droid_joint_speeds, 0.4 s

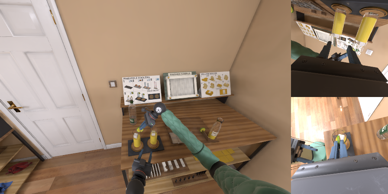R joints 23 30 -24 119 71 -92 -38, 648 -106 230, 3 64 -77, 100 -5 0, 6. L joints -20 4 -37 128 -17 -27 7, 500 -112 151, 87 -48 -14, 48 88 0, 50. Torso joints 859. Base. Camera 145 -24 802, 84 -19 -51, -22 -97 0

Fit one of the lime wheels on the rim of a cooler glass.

[-0.06, -0.01, 0.00, -0.04, -0.05, 0.04, -0.07, 1.00, 0.00, 0.00, 0.00, 0.00, 0.00, 0.00, 0.00, 0.54, 0.000, 0.000, 0.000, 0.000]
